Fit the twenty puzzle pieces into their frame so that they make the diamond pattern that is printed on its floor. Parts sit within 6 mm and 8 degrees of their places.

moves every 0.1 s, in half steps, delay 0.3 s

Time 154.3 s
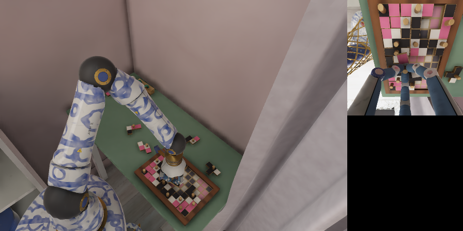C550 R510736369500600500598500520007t500488646i510506647m490506646e458611381

R502526498500502498500
R498520500
Ri490495494m509494495
hold
R500500500
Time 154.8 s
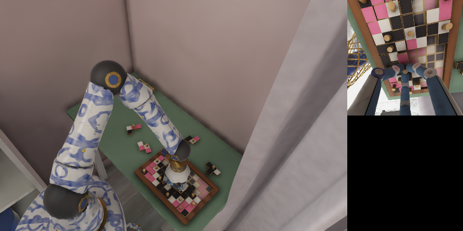C550 R513741367500600499600500506007t500488646i510506647m490506646e463616383

hold
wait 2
R500500502
R498504502
R498508502500500502500
R500512500
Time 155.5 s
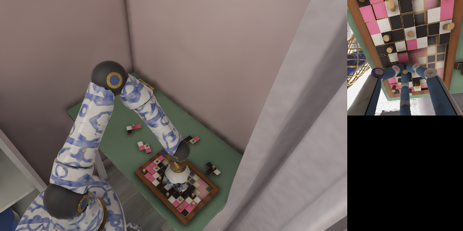C550 R513742367501600500600500507007t500488646i510506646m490505647e464616384

R500512498
R497508496500502500500
R498506498
R500506500
R502504500
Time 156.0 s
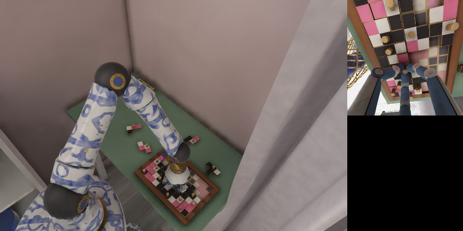C550 R513744367500600500600500506007t500488646i510506646m490505647e466618384

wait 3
Rt500504498i495497497m505497497
Rt500501500i499500500m501500500
Rt500499500i501500500m499500500
Rt500498500i501501500m499501500
Rt500498500i502501500m498501500
Rt500497500i502502500m497501500
Rt500497500i503502500m497502500
hold
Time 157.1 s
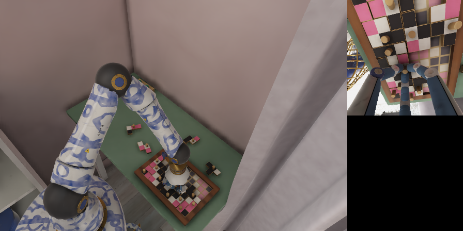C550 R513745367500600500600500506010t500487647i511507647m489506647e466619384

hold
Rm499501500
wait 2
R500494500
R500490500
R500482500
R498478500
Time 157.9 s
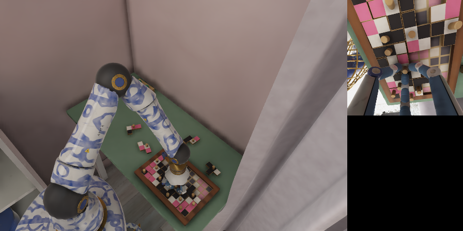C550 R513745367500600500600500506018t500483647i515509647m485509647e466619384

R495484505500496500500
R492492512500490500500e485496505
R481488530500478500500
R469482549500464500500
R453486570500446500500
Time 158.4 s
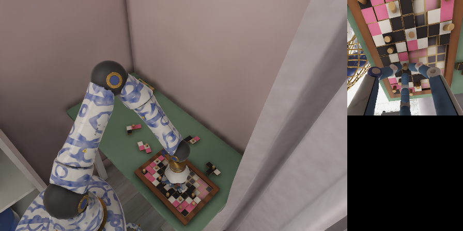C550 R512741367500600500600500507018t500483647i515509647m485509647e464616383

R442496589500432500500
R438500598500426500500
R436500598500424500500e447498510
R436500598502426502500e449502510
R436500598502426502500
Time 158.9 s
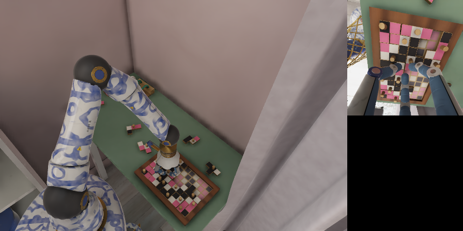C550 R503738382500600499589500546018t500483647i515509647m485509647e452612384

R437500596500426502500
R435500596500426500500
R436500598502426500500
R436500598502424502500
R437500596500426502500
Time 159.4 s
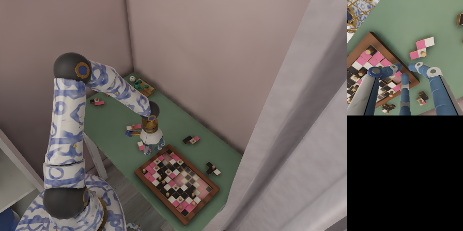C550 R487738406500600500544500590018t500483647i515509647m485509647e439613387

R439500594500428502500e476528521
R446500580502438502500
R459502563502452500500
R475506540502470500500
R483512526502482502500
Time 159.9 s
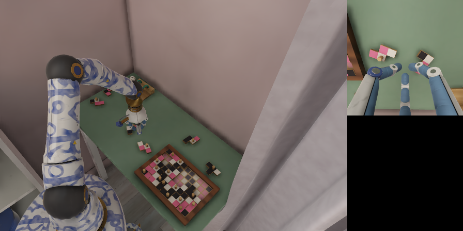C550 R470738433500600499475501597018t500483647i515509647m485509647e431619391

R492516512502490502500
R498518502
R502514500500500500500
hold
hold
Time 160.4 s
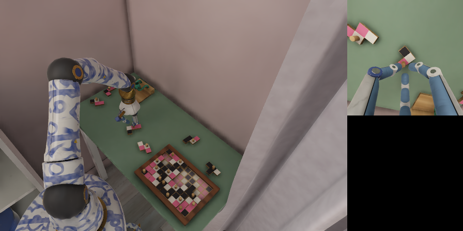C550 R461741446500600500443500582018t500483647i515509647m485509647e430624395

hold
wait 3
R506500499
R510502500
R508506500
R502512500
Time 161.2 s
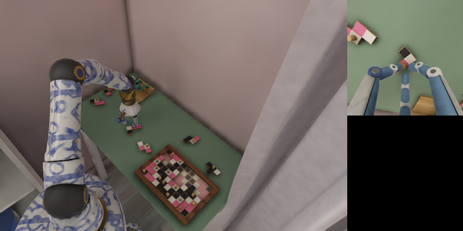C550 R461743446500600500443500582018t500483647i515509647m485509647e430625395

R500516500
R500518500
R500516500
R500510500t500503500i498498500m503498500
Rt500505500i496497500m505497500
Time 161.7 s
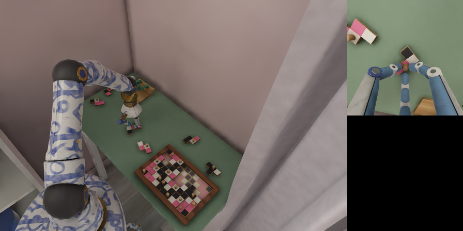C550 R463745446500600500443500582018t500483647i515509647m485509647e432627396

R500500500t500505500i496497500
Rt500505500i495497500m505497500
Rt500505500i495497500m505497500
Rt500503499i496498498m504498498
Rt500506496i492496494m508495494
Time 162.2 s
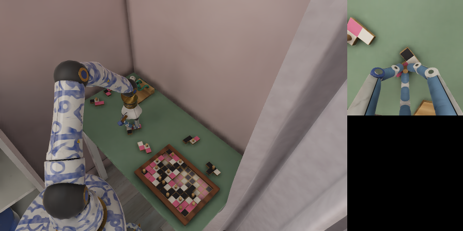C550 R463748446500600500443500582010t500487647i512507647m489506647e432628397

Rt500508495i489494492m511493492
Rm511494493
R500494500i490494494
R500486500500502500500
R504472497500504500500
R508460490500510500500
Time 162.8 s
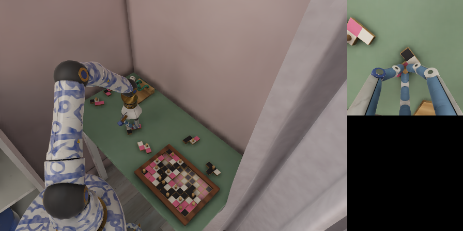C550 R462748446500600500443500582007t500489646i510506646m490505646e432628397

R518452478500524500500
R530454464500540500500
R544470446498560500500e496474480
R556490434498574500500
R558498432500580498500
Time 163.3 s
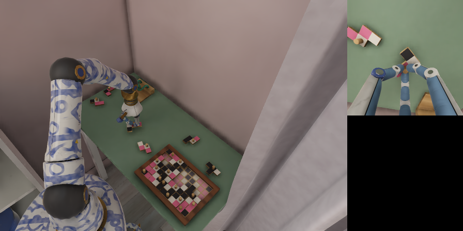C550 R464739444500600500451500587007t500489646i511506646m490506646e432622394

R561500427500582498500
R559500427498580500500
R561500427498582500500
R561500427498582500500e518500500
R561500427500580500500e519504504
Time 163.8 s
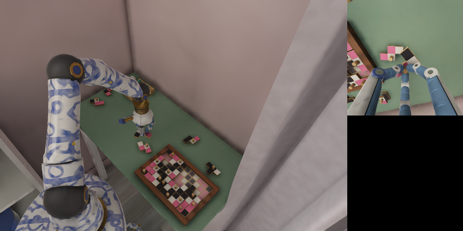C550 R479736426500600501516499599007t500489646i511506646m490506646e434616390

R561500429500580498500
R559498429498580498500
R559498427498580500500
R559500427500582500500
R559500429500580498500
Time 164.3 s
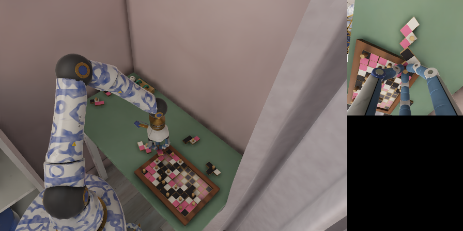C550 R494736409500600501576500565007t500489646i511506646m490506646e440616390

R557500430498578498500e538520507
R549500439498566500500e534522508
R539502451500552500500e530518506
R526508466500536498500
R515516481500520498500
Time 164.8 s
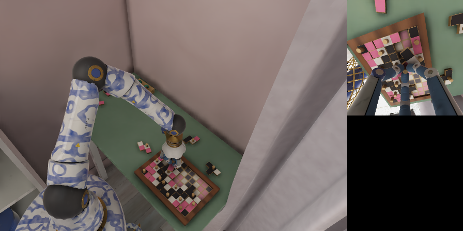C550 R511736387500600500599500487007t500489646i511506646m490506646e451619390

R507524493500510500500
R502526498
R498518500
R500508500
hold
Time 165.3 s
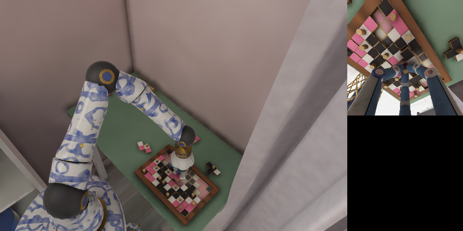C550 R518739379500600500591500458007t500489646i511506646m490506646e457624392

hold
Ri491495495
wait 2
R500500500
R500502500
R500508500
R498510500
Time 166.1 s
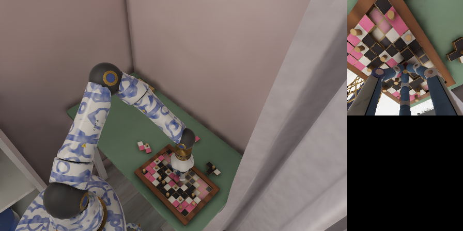C550 R518742379500600500591500458007t500489646i511506646m490506646e458625393

R496508503
R496506503
R496508503
R498508500
hold
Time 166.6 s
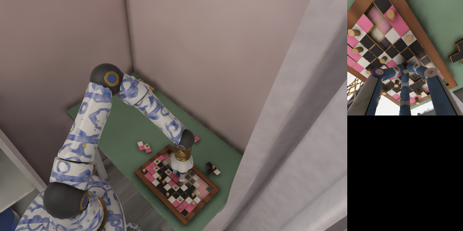C550 R517744380500600500591500458007t500489646i511506646m490506646e459626393

hold
hold
Rt500504498i495497498m505497498
Rt500499500i499500500m501500500
Ri501500500m499500500
Rt500498500i501501500m499501500
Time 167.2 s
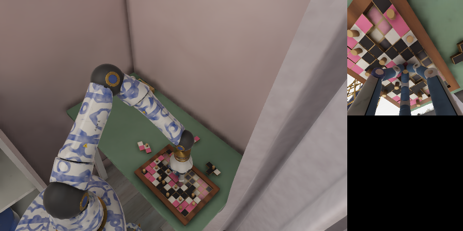C550 R517745380500600500591500458007t500489646i511506646m490506646e459627393

Rt500498499i502501499m498501499
Rt500497500i502501500m498501500
Rt500497500i503502500m497502500
Rt500497500i502501500
Rt500498500m498501500
hold
